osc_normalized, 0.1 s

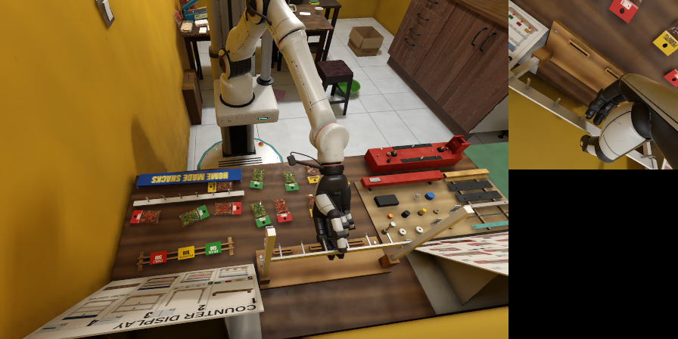R 852 186 165, 100 -3 -3, -3 2 -100, 31, tips 21 40 176, 34 93 178, 9 93 178, -14 57 89, -30 56 83. Base. Camera 1013 -53 743, -60 9 -79, 14 99 1

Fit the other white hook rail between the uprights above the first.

[-0.007, -0.001, -0.002, 0.000, 0.000, 0.000, 0.54, 0.000, 0.000, 0.000, 0.000, 0.000, 0.000, 0.000, 0.000, 0.000, 0.000, 0.000, 0.000, 0.000, 0.000, 0.000, 0.000, 0.000, 0.000]
